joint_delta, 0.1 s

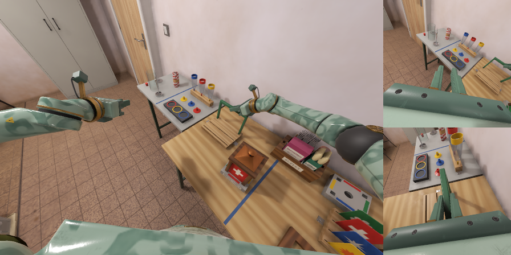R joints 76 29 -91 52 -70 33 -54, 696 -169 162, 54 55 -64, 71 -71 0, 15. L joints 83 81 -89 138 42 -64 -89, 486 302 330, 87 -9 -49, -10 -100 0, 19. Torso joints 396. Base. Head 6 49. Camera 125 8 630, 66 6 -75, 10 -100 0

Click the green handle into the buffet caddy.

R530517481535484503542485 B500500500
